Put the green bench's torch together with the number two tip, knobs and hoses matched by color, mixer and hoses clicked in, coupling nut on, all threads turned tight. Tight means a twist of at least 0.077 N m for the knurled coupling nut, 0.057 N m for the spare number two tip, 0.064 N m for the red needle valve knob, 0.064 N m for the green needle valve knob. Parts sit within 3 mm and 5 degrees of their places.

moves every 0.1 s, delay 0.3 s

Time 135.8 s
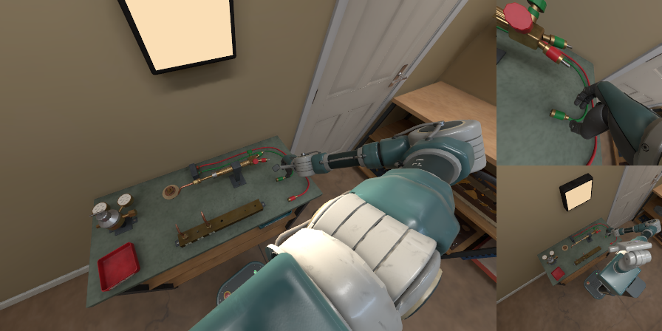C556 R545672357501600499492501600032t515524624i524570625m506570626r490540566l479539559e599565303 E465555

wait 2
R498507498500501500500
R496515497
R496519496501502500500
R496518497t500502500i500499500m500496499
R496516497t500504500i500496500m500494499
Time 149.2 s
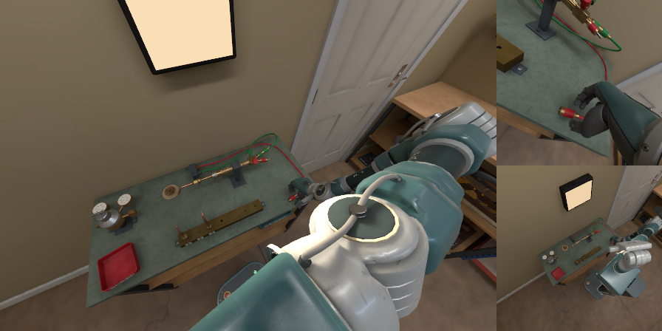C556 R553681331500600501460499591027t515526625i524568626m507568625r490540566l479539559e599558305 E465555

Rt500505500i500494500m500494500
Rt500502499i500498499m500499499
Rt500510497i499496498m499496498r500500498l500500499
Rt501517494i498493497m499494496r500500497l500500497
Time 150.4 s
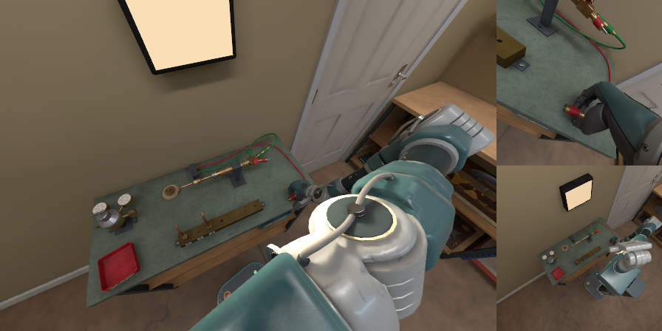C556 R553684331500600501460499591012t515533624i523561625m506560625r491540561l479540555e597560308 E465555

R500497500500502500500
R501492501500503500500
R501485504500505500500t501518493i499489496r500501499l500501499
R500480508500508500500
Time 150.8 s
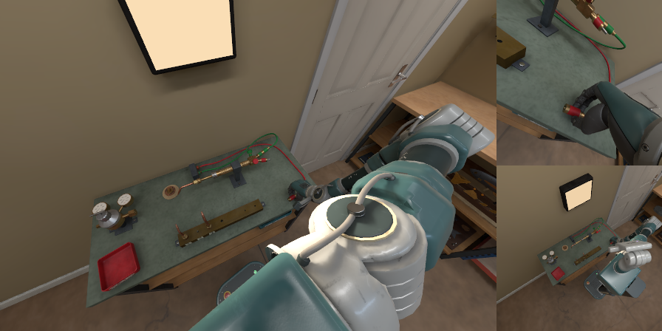C556 R553684331500600501460499591012t515533624i523561625m506560625r491540558l479540553e597560308 E465555

R496476517500510500500
R492474527500511500500r500502499l500501499
R488474535500511500500
R485475540500511500500
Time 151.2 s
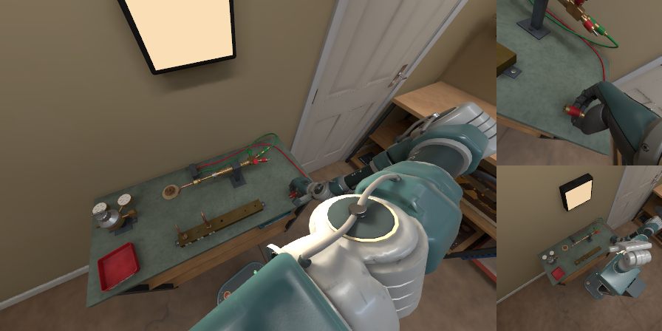C556 R554679333500600500467500594012t515533624i524561625m506561625r490541557l479541551e599557304 E465555

R483476542501511500500
R482477540501512500500
R480478535500512500500
R478481529500511500500
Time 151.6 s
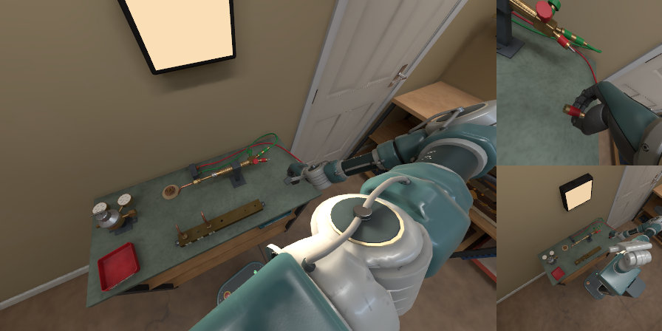C556 R549668348500600500483500599012t515533624i524560625m506560625r490543556l478542551e601554302 E465555

R478485521500510500500
R480489513501509500500
R486494506501506500500
R491497502501504500500
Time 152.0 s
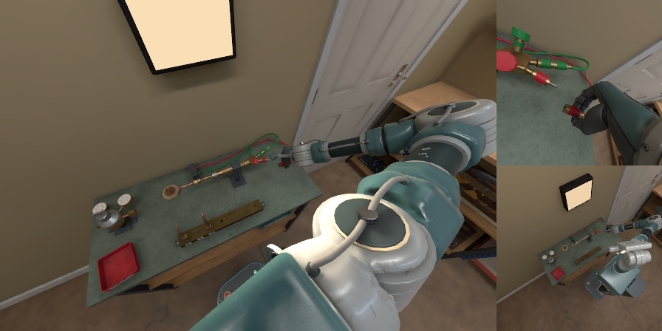C556 R541659363500600500500500600012t515533624i524560625m506560625r490543556l478542550e597556307 E465555

hold
R498499499
R499499498500500500500
hold
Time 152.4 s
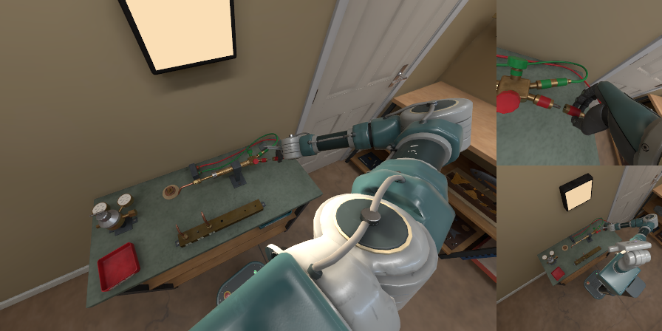C556 R535656367500600500509500600012t515533624i524560625m506560625r490543556l478542550e594559311 E465555

hold
R500499499
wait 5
R500499498
hold
hold
hold
R497500497500498499500
R496501497500496498500
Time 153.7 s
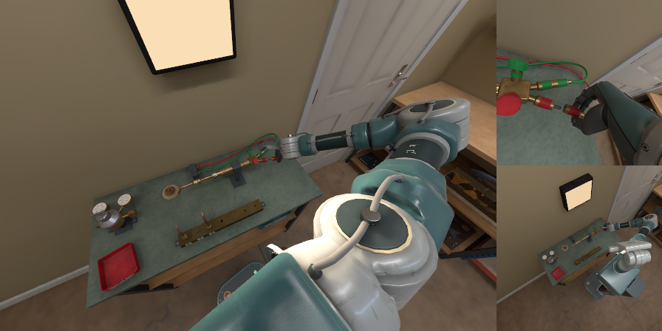C556 R535656367500600500511500599012t515533624i524560625m506560625r490543556l478542550e593559312 E465555

R496500497500496499500
hold
hold
R500499499
hold
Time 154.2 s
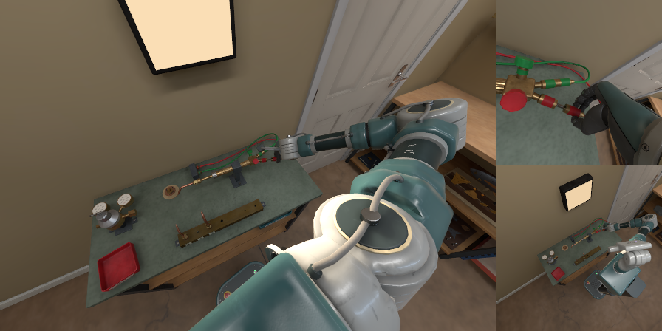C556 R534657367502600500506500600012t515533624i524560625m506560625r490543556l478542550e593559312 E465555

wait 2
R499499499t503527489i497485494m500487494l500500501
R498500499t504531487i497483493m500486493
R496500499t504531486i497482493m499485493
R495499498
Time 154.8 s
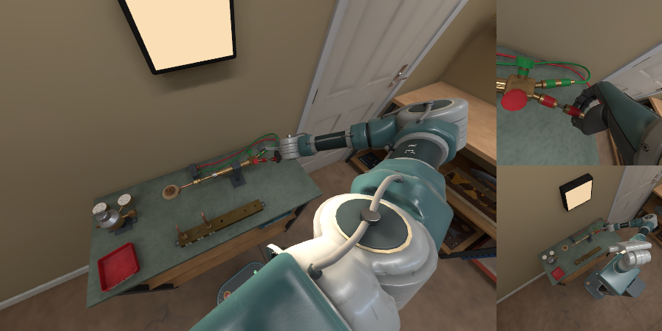C556 R534657367501600500506500600012t515533624i524560625m506560625r490543556l478542550e593559312 E465555

R493499498
R490499497
R489499496500502500500t504533485i497483493m500484492
R486499495500504500500
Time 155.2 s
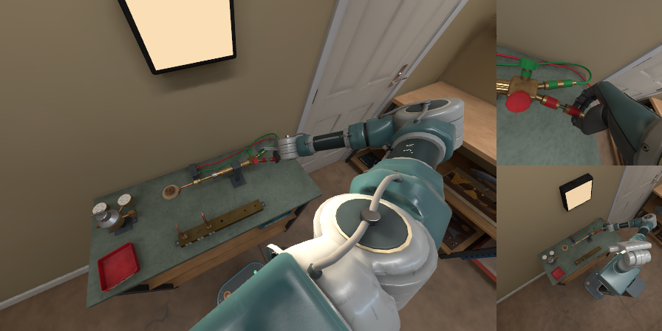C556 R532657367501600500506500600011t515534624i524560625m506560625r490543556l478542551e592559313 E465555

R484499494500505500500
R485499494500505500500
R482499493500504501500
R480499492500503501500
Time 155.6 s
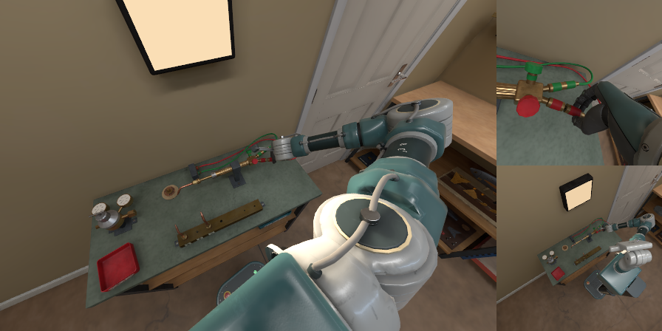C556 R528657366502600500511499599011t514534624i523561625m506560625r490543556l478542551e589561315 E465555

R480498493
hold
hold
hold
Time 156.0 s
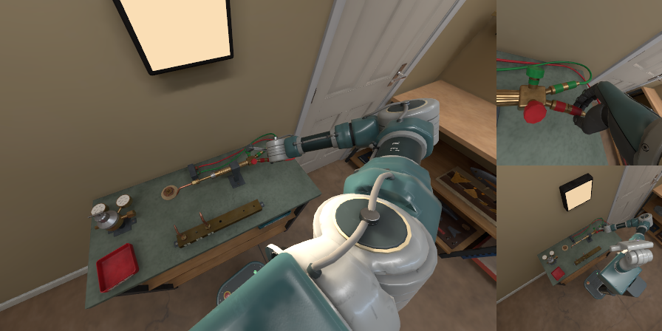C556 R525657365503600501519499598011t511537623i523562626m505564626r490543556l478542551e585563317 E465555

hold
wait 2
R490499496500495503500t508525488i498481493m500481491
R496499498500491502500t507523490i499482494m500482492
R501499500499490502500t507522491i499483495
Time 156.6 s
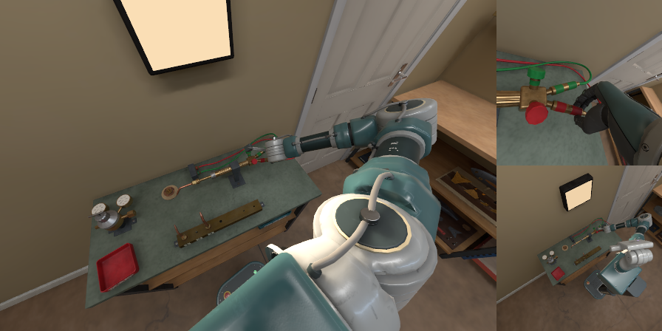C556 R525657365504600501519498598011t510538623i523563626m505564626r490543556l478542551e584563317 E465555

R504498502499491501500t506521491i498484494m500484493
R503499501500494501500t504521491i497485495m500485494
Rm499487495
Rt502522491i498487495m499489495
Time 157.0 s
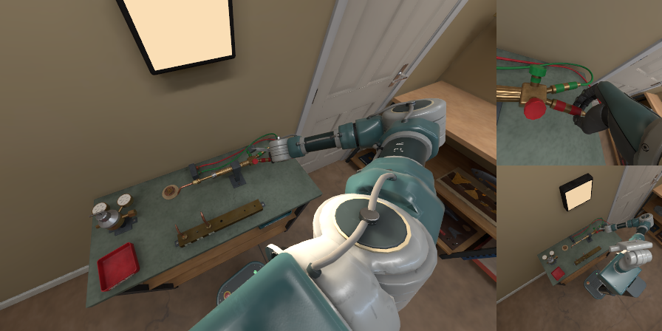C556 R527657365503600501513499599011t512537623i524562626m506564626r490543556l478542551e588561316 E465555

hold
R501499499
hold
Rt501522492i498488496m500490496
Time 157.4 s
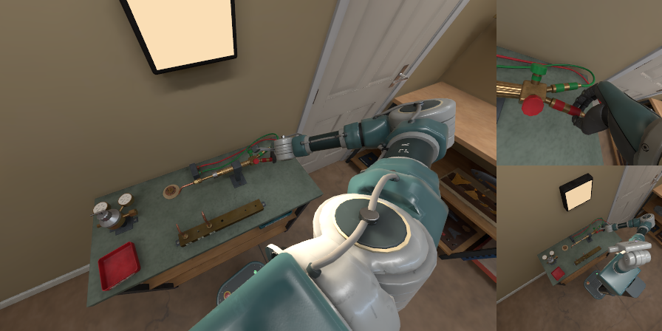C556 R529657366502600500506499600011t514535624i524561626m506561626r490543556l478542551e591561315 E465555

hold
Rt500517494i499491497m500492497
R501500499t500506498i500497499m500497499
R500497499t500499500i499500500m499500500
R502485498i499501500m499501500
R504471497t500499500i499501500m499502500
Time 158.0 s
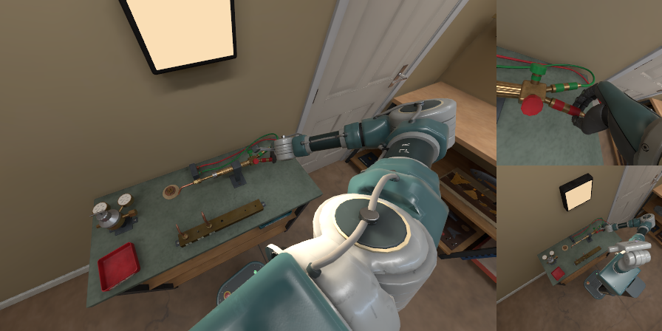C556 R529657366502600500506500600012t514535624i524562626m507561626r490543556l478542551e591561314 E465555

R505464496t500498500i500502500m500503500
R505464496t500492500i500507499m500508499r500500503l500500503
R505465497t500491500i500508499r500499504l501498505
R505467497r500498507l500499503
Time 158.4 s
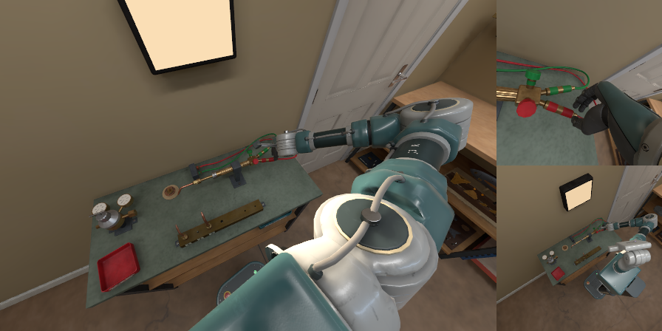C556 R530651366502600501506499600014t514533624i523563626m506562626r490543556l478542551e593558311 E465555

R503479498i500503500r500499504l501498505
Rr499500503
Rt501499500m501500500r500500502
Rr500500502l500500502
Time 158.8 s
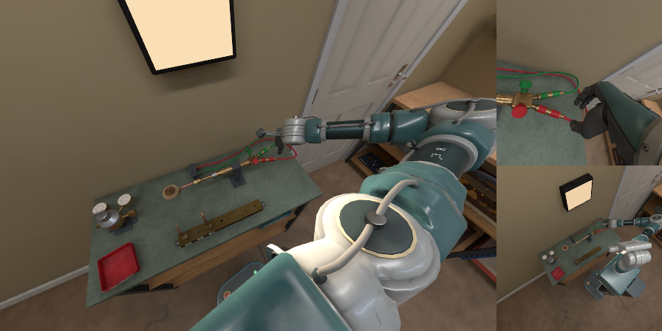C556 R532636365502600501506499600030t514525624i523570625m506570625r490542560l478540555e599554305 E465555

hold
Rr500499501
Rr500499501
hold
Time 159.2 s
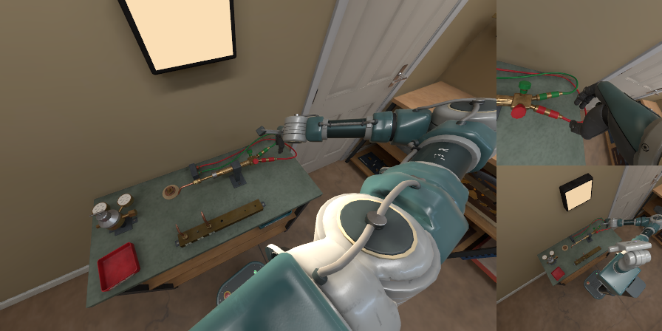C556 R532634365502600500506500600032t515523624i523571625m507570625r490541564l479539559e599554305 E465555

hold
Rr500500501
hold
hold
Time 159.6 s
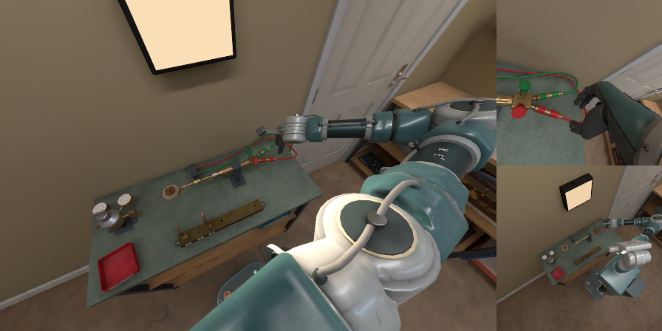C556 R532634365502600500506500600032t515523624i523571625m507570625r490540565l478539560e599554305 E465555

hold
hold
hold
hold
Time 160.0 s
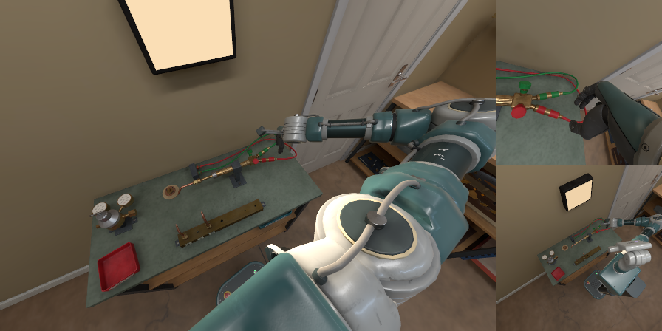C556 R532634365502600500506500600032t515523624i523571625m507570625r490540566l478539560e599554305 E465555

done
